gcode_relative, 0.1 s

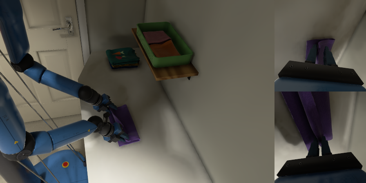R 465 -78 831, 64 4 -77, 77 5 64, 14. L 441 127 831, 64 4 -77, 77 5 64, 26. Base. Camera 304 -658 1759, 24 68 -70, 96 -27 7

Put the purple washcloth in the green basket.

T1 G91 G1 X-1.4 Y0.8 Z2.1 A0.0 B0.0 C0.0 S25.8
T2 G91 G1 X-0.9 Y-0.7 Z1.0
